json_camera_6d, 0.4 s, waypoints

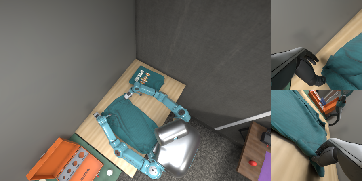R -88 76 1462, -10 26 96, -84 50 -22, 0, tips 19 46 123, 19 61 123, 4 49 126. L -352 269 1333, 2 42 91, 80 53 -26, 55, tips 15 -12 124, 21 -82 125, 4 -82 125. Base. Camera 1385, -2 -42 -91
{"right": {"position": [-0.088, 0.076, 1.462], "rotation": [0.538, 0.827, -0.165, -0.837, 0.500, -0.220], "gripper": 0.000, "thumb": [0.019, 0.046, 0.123], "index": [0.019, 0.061, 0.123], "middle": [0.004, 0.049, 0.126]}, "left": {"position": [-0.352, 0.269, 1.333], "rotation": [0.595, -0.734, 0.328, 0.804, 0.534, -0.262], "gripper": 0.055, "thumb": [0.015, -0.012, 0.124], "index": [0.021, -0.082, 0.125], "middle": [0.004, -0.082, 0.125]}, "base": [0.000, 0.000, 0.000]}

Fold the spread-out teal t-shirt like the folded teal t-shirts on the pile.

{"right": {"position": [-0.087, 0.076, 1.462], "rotation": [0.538, 0.827, -0.165, -0.837, 0.500, -0.220], "gripper": 0.000, "thumb": [0.021, 0.081, 0.101], "index": [0.020, 0.042, 0.115], "middle": [0.005, 0.032, 0.116]}, "left": {"position": [-0.357, 0.285, 1.380], "rotation": [0.594, -0.734, 0.328, 0.804, 0.534, -0.261], "gripper": 0.056, "thumb": [0.015, -0.012, 0.124], "index": [0.021, -0.082, 0.125], "middle": [0.004, -0.083, 0.125]}, "base": [0.000, 0.000, 0.000]}
